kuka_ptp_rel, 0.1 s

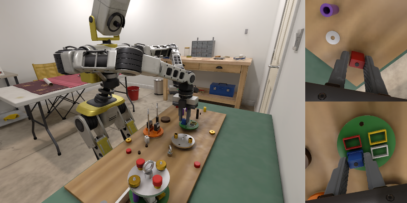R joints 94 -5 -112 70 -79 70 -18, 445 78 58, 0 0 -100, 100 2 0, 26. L joints 97 74 -122 129 -105 70 0, 311 290 37, 0 0 -100, -84 -55 0, 25. Torso joints 376. Base. Camera 704 -578 424, -52 77 -36, 83 55 -2

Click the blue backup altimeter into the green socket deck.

R: GRIP(35.7)
L: GRIP(0.4)
